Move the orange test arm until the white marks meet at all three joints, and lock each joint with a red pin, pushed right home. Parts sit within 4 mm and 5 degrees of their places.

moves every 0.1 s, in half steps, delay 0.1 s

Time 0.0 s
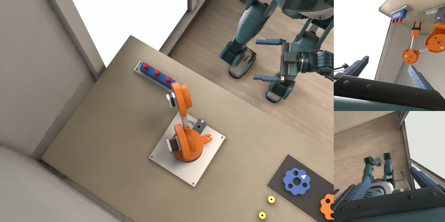C574 R542820453501600500419501558110e519757525 L558821383401506511489507401110e668869372

hold
B500500494
B502499480
B503498462
B504498448
B505498441
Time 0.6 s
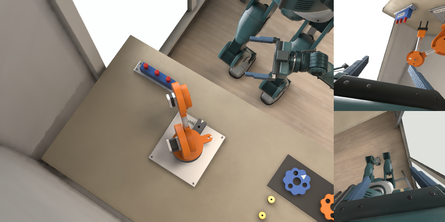C574 R540820458501600500424501565110e522757530 L551821387402506519481507402110e661869369

B505497443
B504497452
B502498467
B501500486
hold
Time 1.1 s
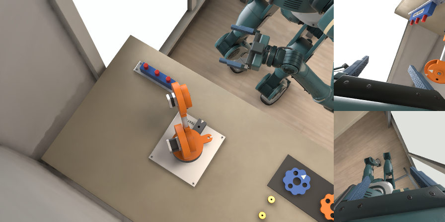C574 R537820470501600500436501577110e532757545 L535821399407507536465507407110e639869360

hold
hold
hold
hold
hold
L509482497504502510460
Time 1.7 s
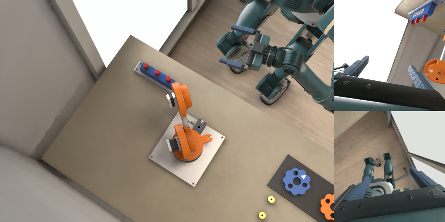C574 R537820469501600500436501577110e533757545 L536821398407506535465507407110e639869360

L516462494508502520460
L526448490509502527460
L530440488512504533460
L533436486513506534463
L537436484514504536500
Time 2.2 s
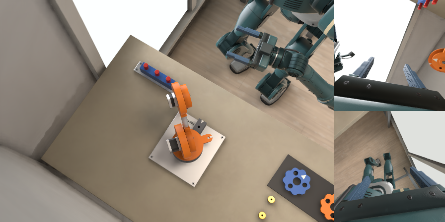C574 R537820469501600500436501577110e533757545 L541810396408486538461506408078e643871362

L542436483516504535500
L543438482517506533500
L545440478517506533500
L548442475520506533500
L549444471521506532500
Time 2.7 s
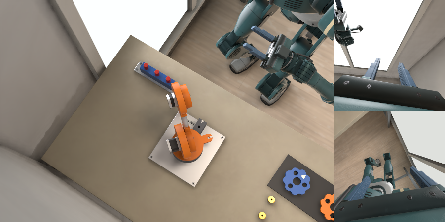C574 R537820469501600500436501577110e533757545 L552794391420453537455506411050e646876368

L546446468524506529500
L538452462527506526500
L526458460530504521500
L496470457532502508500
L467482462533502497500
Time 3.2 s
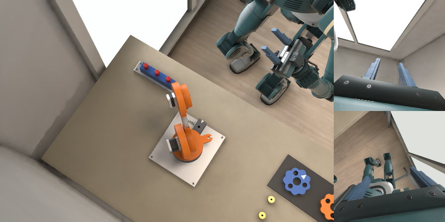C574 R537820469501600500436501577110e533757545 L563780382437427526448515416050e637884379

L459496473522500491500e532454435
L464504490512498489500
L468508497507498490500
L470510495507496490500
L466512490508496488500
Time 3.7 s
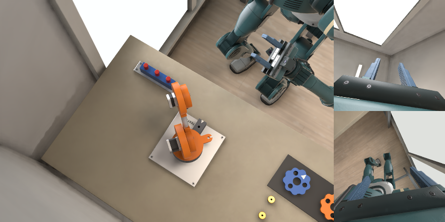C574 R537820469501600500436501577110e533757545 L554778376432428513450533420050e647869361

L454516491508494482500
L432526492509492475500
L420538490511488468500
L417546490510488464500
L422548493507488463500
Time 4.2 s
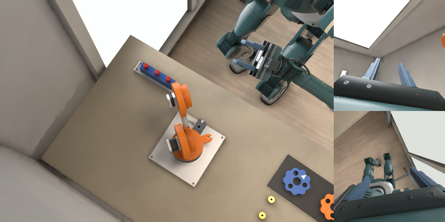C574 R537820469501600500436501577110e533757545 L539784374419441502463548421050e648845346

L428548496506488465500
L434552496504486463500
L438554495504486463500
L445552494503486465500
L451552494503484465500
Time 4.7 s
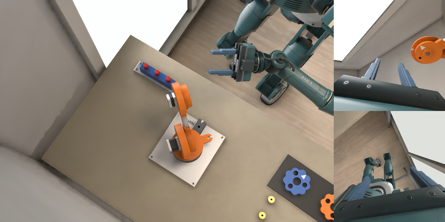C574 R537820469501600500436500577110e533757545 L520798371405471487492561421050e635833341

L456554494503484465500
L461554493504484466500
L466552490504484466500
L473550492501484466500
L479550492500484465500
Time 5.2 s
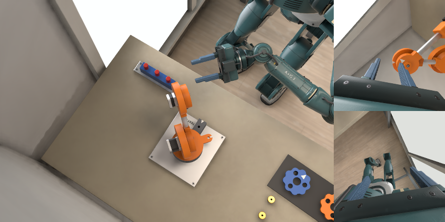C574 R537820469501600500436501577110e533757545 L508812369404503472524560424050e621826341

L482548492501482466500
L486546491500482467500
L490544493498482466500
L496540493498482466500
L500538494500482467500
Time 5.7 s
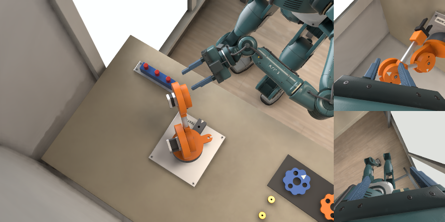C574 R537820469501600500436501577110e533757545 L504825366416532457554548430050e608820344

L505534493498482469500
L509530495497482467500
L510530496497482467500
L509530495498482469500
L507524493498484474500
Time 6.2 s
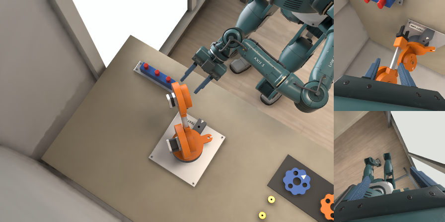C574 R537820469501600500436501577110e533757545 L505835365438554443576526441050e597816349

L503520492498490483500
L499516493499496490500
L496510493
L495506494
hold
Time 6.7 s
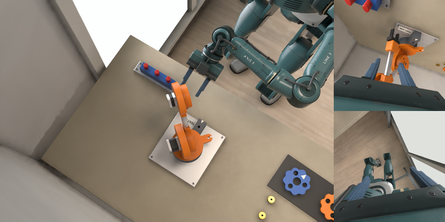C574 R537820469501600500436501577110e533757545 L506839362451561438584514447050e592815352

L500500500
hold
hold
L488514481500498500500
L477528464
L473534459
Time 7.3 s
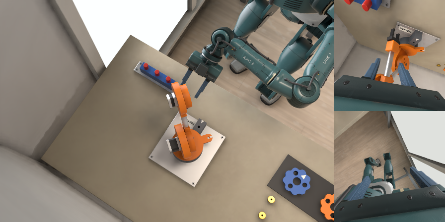C574 R537820469501600500436501577110e533757545 L504841361451561438584514448050e592816352

L477530464497500500500
L487518480
L495506494500500500500
hold
L500498500500500500460
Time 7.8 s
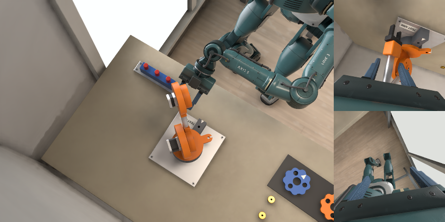C574 R537820469501600500436501577110e533757545 L499847353452561437584513448050e592819353

L501498499500500500460
L500500500500500500460
L500500500500500500460
hold
hold
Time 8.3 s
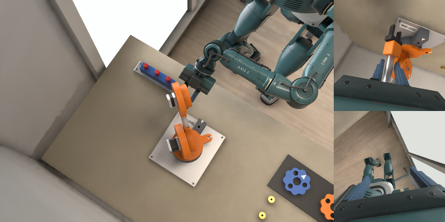C574 R537820469501600500436501577110e533757545 L499847353452561437584513448023e592819353

hold
hold
L500500500501498501500
L494496503508496503500
L488492505515492505500
L483484505524488508500
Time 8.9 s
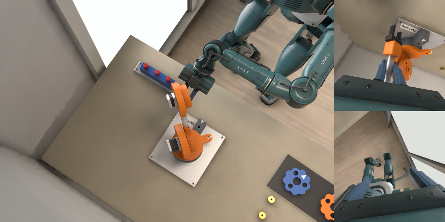C574 R537820469501600500436501577110e533757545 L499847354452562438585515450018e592819353

L477476505531484512500
L476468503535482517500
L476464501535482520500
L476464498532482520500
L476466498530480521500
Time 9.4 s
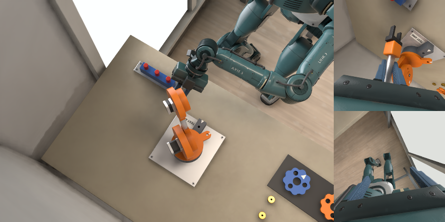C574 R537820469501600500436501577110e533757545 L493841355453573451588536469018e588818356

L477460496530480521500
L480460494529480522500e499488501
L481458491527482524500
L482460489527480524500
L482460487526480525500
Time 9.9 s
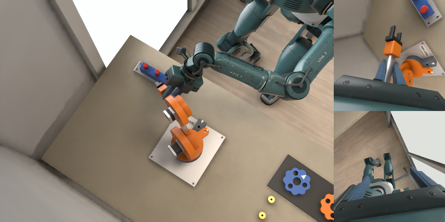C574 R537820469501600500436501577110e533757545 L487832354446576464583556497018e585817358

L485460487523482525500
L486458483524480526500
L490456477523480528500
L492458477523480528500
L494458476522480529500
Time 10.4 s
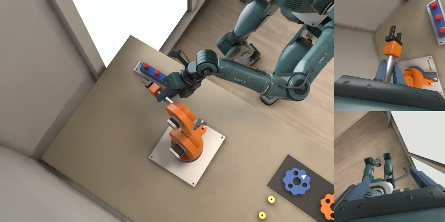C574 R537820469501600500436501577110e533757545 L483823350435571473566570526018e586817358

L498460474520480528500
L501460475517480528500
L502464476516482526500
L505468479513486523500
L506476483509490516500
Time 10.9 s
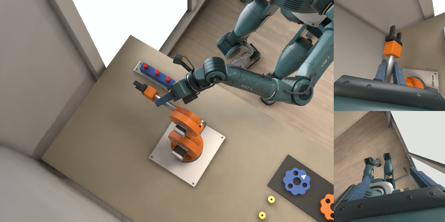C574 R537820469501600500436501577110e533757545 L482814345423558475542577549018e589820355

L506484489507492510500
L505492493
L503498497500498500500
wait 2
L501496501500500500500
hold
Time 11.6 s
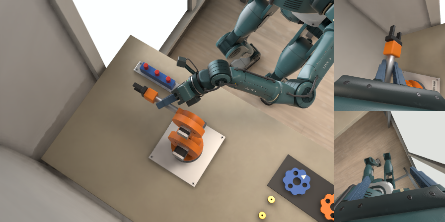C574 R537820469501600500436501577110e533757545 L483811343420553474534577554018e591821354

hold
hold
L500502500499500499518
hold
hold
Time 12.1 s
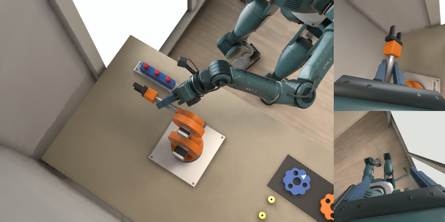C574 R537820469501600500436501577110e533757545 L483811343419552474533578554023e591822354

hold
L501502501501500499514
L513494505500498497500
L528484510
L545488519503496497500
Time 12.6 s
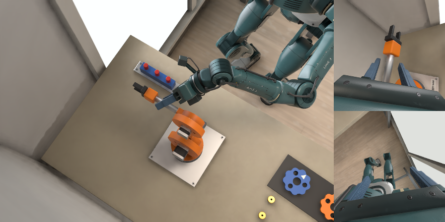C574 R537820469501600500436501577110e533757545 L484810343420554473534577554050e591821353

L554500532510494499500
L545534543519488496500
L531566548526482495500
L518584552530480494500
L512584551530482494500
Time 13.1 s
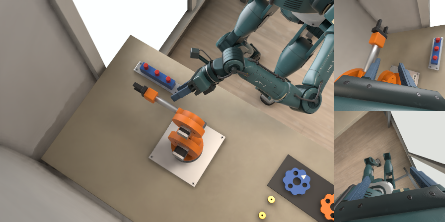C574 R537820469501600500436501577110e533757545 L495818354424559473529567568050e597827351

L509580551530482494500
L507576551530482494500
L504572551533482494500
L501568551533482494500
L495564551531484493500
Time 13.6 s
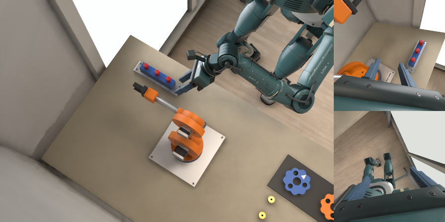C574 R537820469501600500436501577110e533757545 L497839367431570480517542589050e595839355

L490560551531484493486
L486554546531484493500
L480550543531486493500
L476542542530488494500
L473536536529488493500
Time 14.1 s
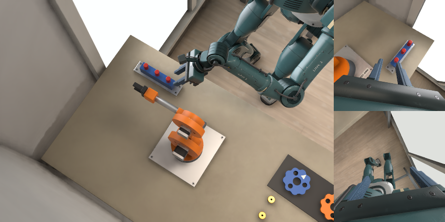C574 R537820469501600500436501577110e533757545 L493854380438578493506514599036e590848363

L476528525521490494500
L483526514511496498500
L490520507
L496512501500500500500
L497506500
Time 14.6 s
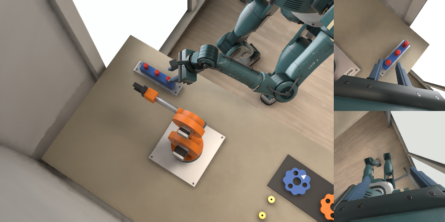C574 R537820469501600500436501577110e533757545 L488861385441581500500500600036e586851369

hold
hold
hold
L497522500
L492544500
L486546499500502500500
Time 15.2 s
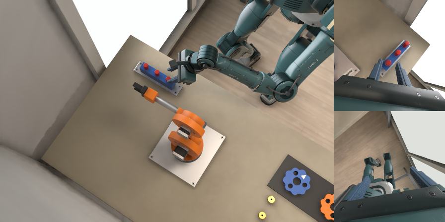C574 R537820469501600500436501577110e533757545 L488863385441581500500500600036e586852369

L486532499
L492518500
hold
hold
L501500501500500500464
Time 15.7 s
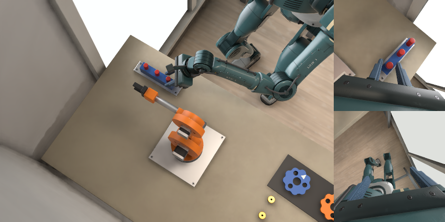C574 R537820469501600500436501577110e533757545 L485871385441581500501500600036e586855371

hold
hold
hold
hold
hold
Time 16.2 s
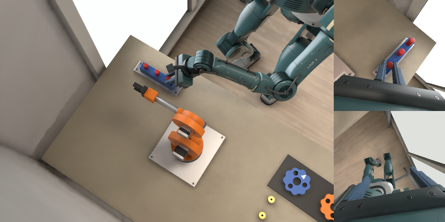C574 R537820469501600500436501577110e533757545 L485871385441581500501500600017e586855371

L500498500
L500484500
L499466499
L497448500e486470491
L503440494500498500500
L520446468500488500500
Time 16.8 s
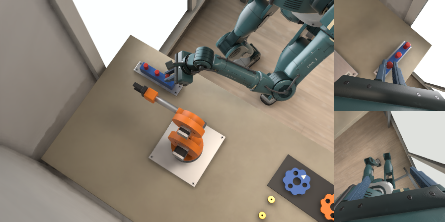C574 R537820469501600500436501577110e533757545 L485863385441581500501500600017e585851370

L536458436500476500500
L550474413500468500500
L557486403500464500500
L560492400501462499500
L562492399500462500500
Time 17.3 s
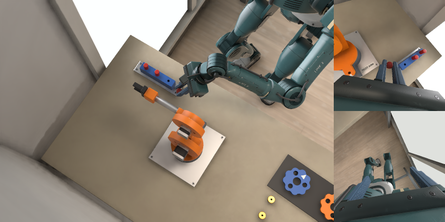C574 R537820469501600500436501577110e533757545 L497854365443581485475500597012e591849362

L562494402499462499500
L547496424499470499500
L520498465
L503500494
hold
